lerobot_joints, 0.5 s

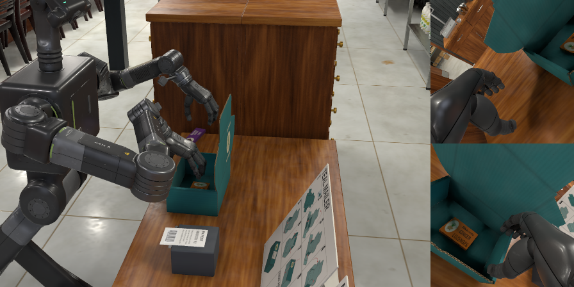R joints 76 7 -88 121 37 -104 102, 346 80 127, 1 7 -100, 100 8 2, 68, tips 15 5 124, 21 88 125, 4 88 125, -13 89 121, -27 90 109. L joints -24 58 41 130 68 -78 1, 333 418 150, 2 8 -100, -97 26 0, 65, tips 15 -7 124, 21 -86 125, 4 -86 125, -13 -87 121, -27 -89 109. Torso joints 295. Base. Camera 653 -1389 929, -13 89 -43, 99 14 0
{"right_j1.pos": 75.9, "right_j2.pos": 7.4, "right_j3.pos": -88.4, "right_j4.pos": 120.6, "right_j5.pos": 37.1, "right_j6.pos": -103.5, "right_j7.pos": 101.5, "right_grip.pos": 71, "right_thumb_x.pos": 15.3, "right_thumb_y.pos": 5.0, "right_thumb_z.pos": 124.4, "right_index_x.pos": 21.1, "right_index_y.pos": 88.2, "right_index_z.pos": 125.3, "right_middle_x.pos": 3.9, "right_middle_y.pos": 88.4, "right_middle_z.pos": 125.2, "right_ring_x.pos": -12.9, "right_ring_y.pos": 88.7, "right_ring_z.pos": 121.3, "right_little_x.pos": -27.2, "right_little_y.pos": 90.1, "right_little_z.pos": 108.9, "left_j1.pos": -24.3, "left_j2.pos": 58.3, "left_j3.pos": 40.8, "left_j4.pos": 129.7, "left_j5.pos": 67.6, "left_j6.pos": -78.2, "left_j7.pos": 0.6, "left_grip.pos": 67, "left_thumb_x.pos": 14.7, "left_thumb_y.pos": -6.7, "left_thumb_z.pos": 123.9, "left_index_x.pos": 20.8, "left_index_y.pos": -86.1, "left_index_z.pos": 125.0, "left_middle_x.pos": 3.6, "left_middle_y.pos": -86.5, "left_middle_z.pos": 125.2, "left_ring_x.pos": -12.7, "left_ring_y.pos": -87.0, "left_ring_z.pos": 121.3, "left_little_x.pos": -27.2, "left_little_y.pos": -89.0, "left_little_z.pos": 109.1, "t1.pos": 295.2, "forward.pos": 0.0, "left.pos": 0.0, "turn_left.pos": 0.0}

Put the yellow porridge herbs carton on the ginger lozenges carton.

{"right_j1.pos": 77.7, "right_j2.pos": 38.6, "right_j3.pos": -87.8, "right_j4.pos": 136.0, "right_j5.pos": 41.7, "right_j6.pos": -81.7, "right_j7.pos": 75.5, "right_grip.pos": 81, "right_thumb_x.pos": 15.2, "right_thumb_y.pos": -0.7, "right_thumb_z.pos": 124.4, "right_index_x.pos": 21.2, "right_index_y.pos": 94.1, "right_index_z.pos": 125.3, "right_middle_x.pos": 3.8, "right_middle_y.pos": 94.4, "right_middle_z.pos": 125.2, "right_ring_x.pos": -12.9, "right_ring_y.pos": 94.8, "right_ring_z.pos": 121.3, "right_little_x.pos": -28.0, "right_little_y.pos": 95.7, "right_little_z.pos": 106.6, "left_j1.pos": -24.3, "left_j2.pos": 58.2, "left_j3.pos": 40.9, "left_j4.pos": 129.6, "left_j5.pos": 67.6, "left_j6.pos": -78.1, "left_j7.pos": 0.3, "left_grip.pos": 68, "left_thumb_x.pos": 14.8, "left_thumb_y.pos": -6.4, "left_thumb_z.pos": 123.9, "left_index_x.pos": 20.8, "left_index_y.pos": -86.3, "left_index_z.pos": 125.0, "left_middle_x.pos": 3.6, "left_middle_y.pos": -86.7, "left_middle_z.pos": 125.2, "left_ring_x.pos": -12.6, "left_ring_y.pos": -87.2, "left_ring_z.pos": 121.3, "left_little_x.pos": -27.2, "left_little_y.pos": -89.0, "left_little_z.pos": 109.1, "t1.pos": 295.6, "forward.pos": -0.1, "left.pos": 0.1, "turn_left.pos": 0.0}
